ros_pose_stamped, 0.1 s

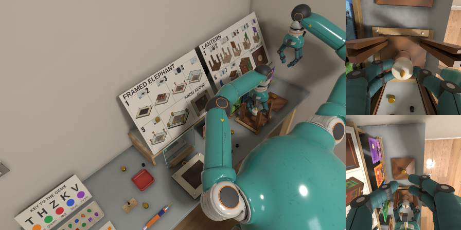R 398 -484 245, 0 1 -100, -99 -10 -1, 17, tips 0 -17 145, 12 16 147, -12 16 147. L 374 -272 74, 0 -1 -100, -100 -10 1, 29, tips 0 23 145, 12 -23 146, -12 -22 146. Base. Camera -117 454 975, 60 -32 -73, -58 -81 -12
right_pose: {position: {x: 0.3981, y: -0.4843, z: 0.2449}, orientation: {x: -0.743, y: 0.670, z: 0.001, w: 0.005}}
right_gripper: {position: 0.0167}
right_thumb: {thumb_x: 0.0000, thumb_y: -0.0174, thumb_z: 0.1453}
right_index: {index_x: 0.0115, index_y: 0.0164, index_z: 0.1467}
right_middle: {middle_x: -0.0115, middle_y: 0.0164, middle_z: 0.1467}
left_pose: {position: {x: 0.3745, y: -0.2724, z: 0.0737}, orientation: {x: 0.741, y: -0.672, z: 0.000, w: 0.004}}
left_gripper: {position: 0.0286}
left_thumb: {thumb_x: 0.0000, thumb_y: 0.0231, thumb_z: 0.1448}
left_index: {index_x: 0.0115, index_y: -0.0235, index_z: 0.1462}
left_middle: {middle_x: -0.0115, middle_y: -0.0217, middle_z: 0.1458}
base: {forward: 0.0000, left: 0.0000, turn_left: 0.000}

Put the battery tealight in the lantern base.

right_gripper: {position: 0.0169}
right_thumb: {thumb_x: 0.0000, thumb_y: -0.0172, thumb_z: 0.1451}
right_index: {index_x: 0.0115, index_y: 0.0163, index_z: 0.1469}
right_middle: {middle_x: -0.0115, middle_y: 0.0163, middle_z: 0.1469}
left_pose: {position: {x: 0.3747, y: -0.2721, z: 0.0519}, orientation: {x: 0.741, y: -0.672, z: 0.001, w: 0.003}}
left_gripper: {position: 0.0137}
left_thumb: {thumb_x: 0.0000, thumb_y: 0.0111, thumb_z: 0.1408}
left_index: {index_x: 0.0115, index_y: -0.0129, index_z: 0.1432}
left_middle: {middle_x: -0.0115, middle_y: -0.0129, middle_z: 0.1429}
base: {forward: -0.0001, left: 0.0000, turn_left: 0.000}
